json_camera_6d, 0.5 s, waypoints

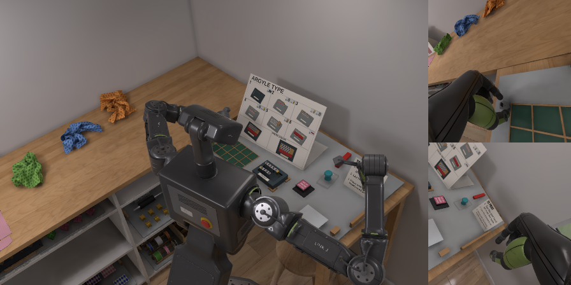R 500 136 1437, 11 73 67, 37 -66 65, 6, tips 15 31 125, 16 62 126, 7 44 74, -10 40 66, -21 39 60. L -33 18 2061, 12 73 67, 93 16 -34, 11, tips 15 -28 124, 15 -66 126, 6 -43 74, -10 -40 66, -21 -39 60. Base. Camera 1438, -11 -73 -67
{"right": {"position": [0.500, 0.136, 1.437], "rotation": [-0.921, -0.177, 0.348, 0.374, -0.658, 0.654], "gripper": 0.006, "thumb": [0.015, 0.031, 0.125], "index": [0.016, 0.062, 0.126], "middle": [0.007, 0.044, 0.074], "ring": [-0.010, 0.040, 0.066], "little": [-0.021, 0.039, 0.060]}, "left": {"position": [-0.033, 0.018, 2.061], "rotation": [0.357, -0.661, 0.660, 0.927, 0.163, -0.338], "gripper": 0.011, "thumb": [0.015, -0.028, 0.124], "index": [0.015, -0.066, 0.126], "middle": [0.006, -0.043, 0.074], "ring": [-0.010, -0.040, 0.066], "little": [-0.021, -0.039, 0.060]}, "base": [0.000, 0.000, 0.000]}

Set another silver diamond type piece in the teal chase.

{"right": {"position": [0.501, 0.136, 1.437], "rotation": [-0.921, -0.178, 0.348, 0.374, -0.658, 0.653], "gripper": 0.006, "thumb": [0.015, 0.031, 0.125], "index": [0.015, 0.062, 0.126], "middle": [0.007, 0.044, 0.074], "ring": [-0.010, 0.040, 0.065], "little": [-0.022, 0.039, 0.059]}, "left": {"position": [-0.033, 0.018, 2.062], "rotation": [0.357, -0.661, 0.660, 0.927, 0.163, -0.338], "gripper": 0.002, "thumb": [0.015, -0.033, 0.124], "index": [0.016, -0.057, 0.126], "middle": [0.007, -0.043, 0.074], "ring": [-0.010, -0.040, 0.066], "little": [-0.021, -0.039, 0.060]}, "base": [0.000, 0.000, 0.000]}
